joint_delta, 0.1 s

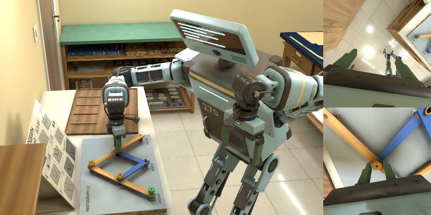R joints 96 46 -77 106 80 -95 -104, 483 -228 70, 0 0 -100, 31 95 0, 33. L joints 1 132 34 85 128 -99 18, 452 418 389, 0 0 -100, 0 -100 0, 110. Torso joints 444. Base. Camera 1245 1063 1067, -54 -70 -47, -79 61 1

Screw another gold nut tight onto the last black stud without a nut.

R511502488501506506216500 L501500500500500500500500 B500500500
